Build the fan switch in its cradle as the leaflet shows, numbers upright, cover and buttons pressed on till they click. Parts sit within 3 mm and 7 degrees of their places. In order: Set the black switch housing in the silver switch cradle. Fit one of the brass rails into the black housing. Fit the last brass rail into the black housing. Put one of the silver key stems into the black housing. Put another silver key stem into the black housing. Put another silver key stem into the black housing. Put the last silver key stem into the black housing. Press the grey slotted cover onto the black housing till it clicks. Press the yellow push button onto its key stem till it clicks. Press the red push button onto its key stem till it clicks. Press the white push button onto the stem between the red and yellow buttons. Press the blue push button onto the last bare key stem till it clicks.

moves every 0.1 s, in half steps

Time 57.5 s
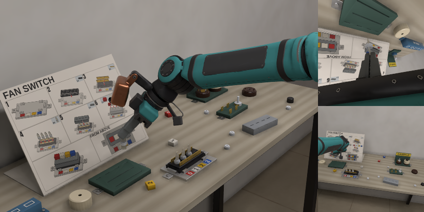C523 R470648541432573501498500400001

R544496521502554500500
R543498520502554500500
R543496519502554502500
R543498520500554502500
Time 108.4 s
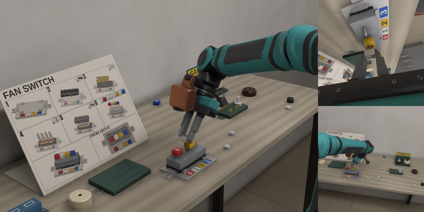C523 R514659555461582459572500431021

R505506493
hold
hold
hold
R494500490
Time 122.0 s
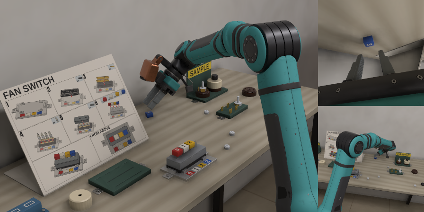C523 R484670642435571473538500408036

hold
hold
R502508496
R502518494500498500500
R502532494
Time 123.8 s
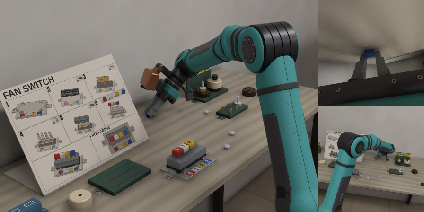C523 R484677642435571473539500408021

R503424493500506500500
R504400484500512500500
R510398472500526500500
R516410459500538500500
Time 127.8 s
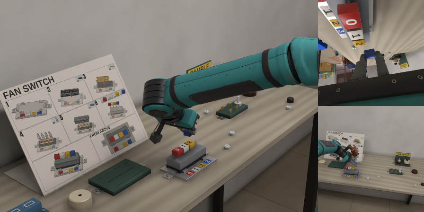C523 R518658565538570560416499555021

R514512467497528499500
R510512480497518500500
hold
hold
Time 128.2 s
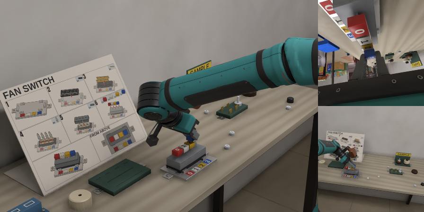C523 R520660561546571554424500565021

hold
hold
R508500506
R515502514
R518504518
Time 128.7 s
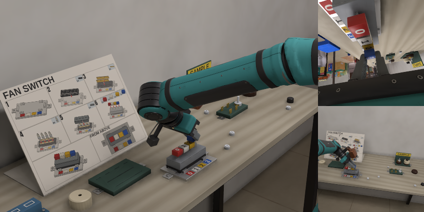C523 R521660562546571554424500565021

R516506518
R509508511
R505510506
R504516502
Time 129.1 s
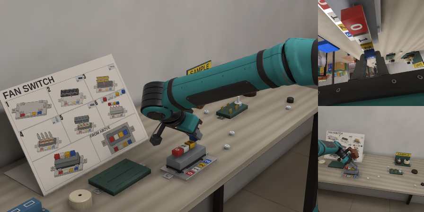C523 R522661564546571553424500565021

R504522502
R504532502498502501500
R505542503
R505548503
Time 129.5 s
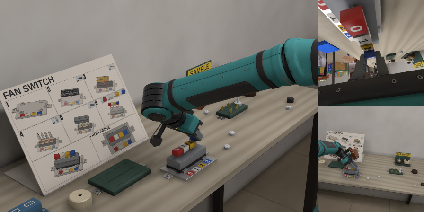C523 R523662564546571553424500565022

R504548505497500503500
R504548505
hold
hold
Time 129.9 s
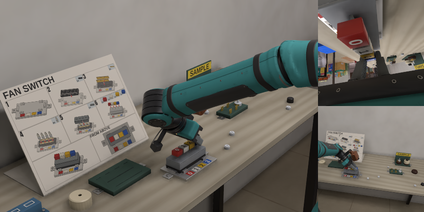C523 R523666564546570554425500566021

hold
R503512500498500501500
R500504500500500500510
hold
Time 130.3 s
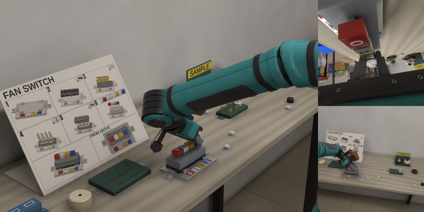C523 R523666564546570554424500565031

R500498497
R502492496
R502490496
R502482499
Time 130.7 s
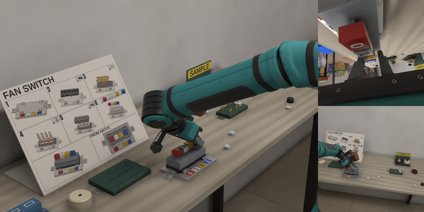C523 R523667564546570554424500566031

R500468500
R502448499
R502430499500500500540
R500404494500498500540
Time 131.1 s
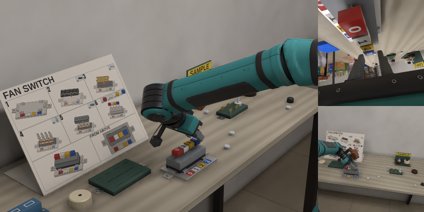C523 R523661564546570554424500566039

R500382487500492500540
R496374471500482500540
R494384455500472500530
R492418442500464500500
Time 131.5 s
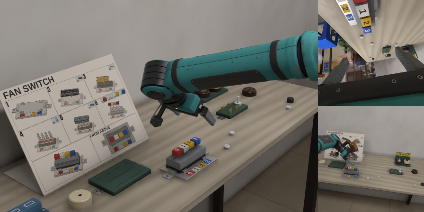C523 R522645562544571556421500562109

R490454437500460500500
R492484445500464500500
R493498457500472500500
R498504474
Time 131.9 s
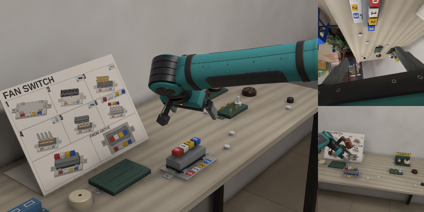C523 R521638553532571563411500545109

R497502486
hold
hold
hold
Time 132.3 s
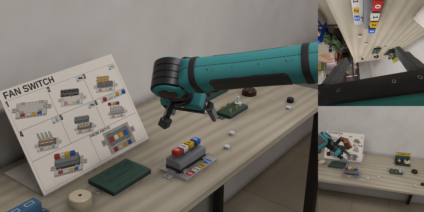C523 R520638551529571565409500541109

hold
hold
hold
hold
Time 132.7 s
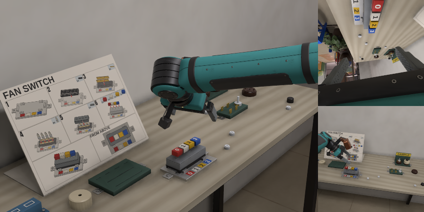C523 R520638551529571565409500541109

hold
hold
hold
hold
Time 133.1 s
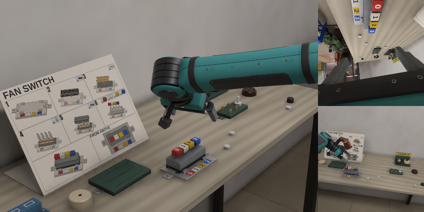C523 R520638551529571565409500541109

done
